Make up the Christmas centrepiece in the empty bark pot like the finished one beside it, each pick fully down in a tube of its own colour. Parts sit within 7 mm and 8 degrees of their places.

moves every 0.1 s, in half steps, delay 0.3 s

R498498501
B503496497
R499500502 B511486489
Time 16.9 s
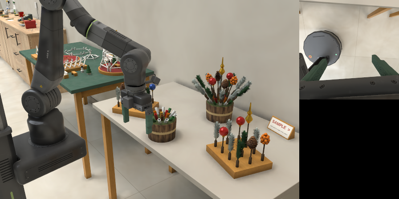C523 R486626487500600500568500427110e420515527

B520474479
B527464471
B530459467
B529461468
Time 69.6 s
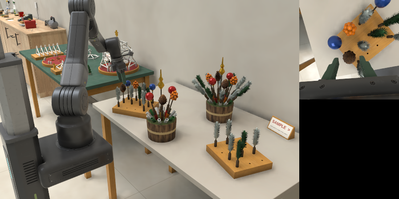C523 R457651671515598508547500412050e425534599

R499510496
R499504496
R499500498
hold
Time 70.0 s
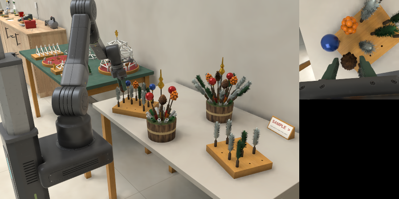C523 R457659671516598508547500412050e426538603

hold
hold
hold
R499470498
R499440498
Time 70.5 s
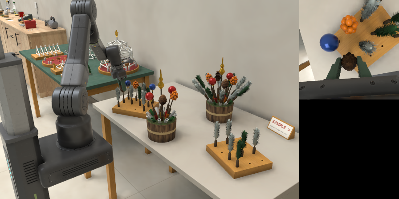C523 R457660671516598508547500412037e426538603

R501412496498502501500
R503398495496504499500
R508392491494504500500
R513394486494506500500
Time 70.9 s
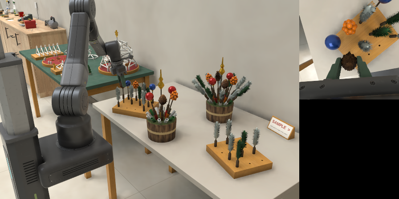C523 R457651671516598508547500412037e425535600

R520398476493506498500
R527404463493506498500
R538414450491508498500
R546428437491508498500
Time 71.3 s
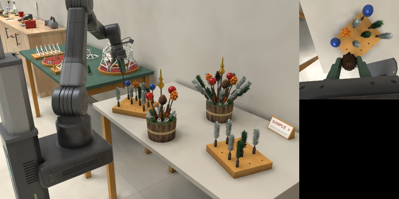C523 R459628669516599503543496410037e425528590

R556446426491508498500
R560462418491508496500
R562480413491508496500
R564492413491508498500
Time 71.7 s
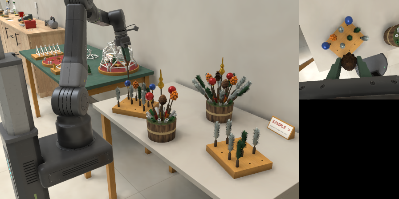C523 R469610657518598496538490408037e427522579

R566502412491508498500
R564512411491508496500
R562520411491508496500
R561526414491506498500
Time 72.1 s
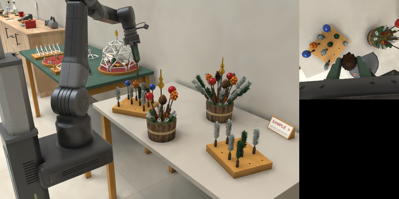C523 R483607638518598489532483407037e430518570

R559532416491506498500
R558536419493506498500
R553544422493506498500
R544548429493506498500
